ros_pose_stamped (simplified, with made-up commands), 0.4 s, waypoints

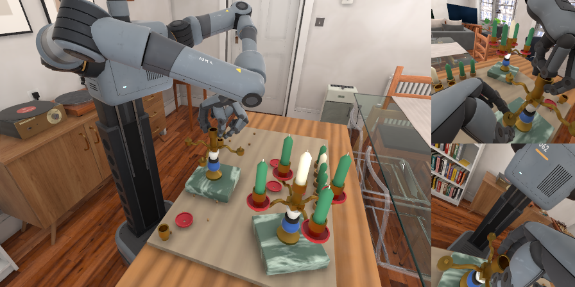R 449 12 230, -1 0 -100, -100 0 1, 32, tips 16 22 123, 26 71 125, 6 71 125, -13 40 67. L 420 104 167, -11 -67 -73, -99 5 10, 10, tips 17 -26 123, 25 -60 125, 6 -45 64, -14 -43 56. Base. Camera 869 -441 567, -57 63 -53, 75 67 -1
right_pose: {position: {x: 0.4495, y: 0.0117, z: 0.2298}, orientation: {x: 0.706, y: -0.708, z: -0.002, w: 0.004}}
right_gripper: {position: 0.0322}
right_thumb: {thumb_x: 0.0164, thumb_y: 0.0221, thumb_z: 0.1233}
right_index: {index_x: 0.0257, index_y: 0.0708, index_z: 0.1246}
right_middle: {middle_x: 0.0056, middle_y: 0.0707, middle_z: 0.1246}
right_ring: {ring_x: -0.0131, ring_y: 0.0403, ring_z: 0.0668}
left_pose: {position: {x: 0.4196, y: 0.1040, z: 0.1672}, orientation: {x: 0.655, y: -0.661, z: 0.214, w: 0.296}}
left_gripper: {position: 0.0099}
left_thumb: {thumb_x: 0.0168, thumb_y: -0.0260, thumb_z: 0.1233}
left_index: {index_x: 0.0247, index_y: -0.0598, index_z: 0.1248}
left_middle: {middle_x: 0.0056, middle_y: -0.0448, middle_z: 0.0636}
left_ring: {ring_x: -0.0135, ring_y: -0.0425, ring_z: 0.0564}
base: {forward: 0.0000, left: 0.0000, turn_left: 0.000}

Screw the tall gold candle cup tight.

right_pose: {position: {x: 0.4476, y: 0.0134, z: 0.2294}, orientation: {x: 0.634, y: -0.773, z: -0.002, w: 0.004}}
right_gripper: {position: 0.0078}
right_thumb: {thumb_x: 0.0183, thumb_y: 0.0420, thumb_z: 0.1195}
right_index: {index_x: 0.0243, index_y: 0.0601, index_z: 0.1229}
right_middle: {middle_x: 0.0056, middle_y: 0.0601, middle_z: 0.1218}
right_ring: {ring_x: -0.0131, ring_y: 0.0403, ring_z: 0.0638}
left_pose: {position: {x: 0.4187, y: 0.1038, z: 0.1672}, orientation: {x: 0.655, y: -0.661, z: 0.214, w: 0.296}}
left_gripper: {position: 0.0000}
left_thumb: {thumb_x: 0.0187, thumb_y: -0.0359, thumb_z: 0.1213}
left_index: {index_x: 0.0236, index_y: -0.0488, index_z: 0.1208}
left_middle: {middle_x: 0.0056, middle_y: -0.0448, middle_z: 0.0627}
left_ring: {ring_x: -0.0134, ring_y: -0.0424, ring_z: 0.0565}
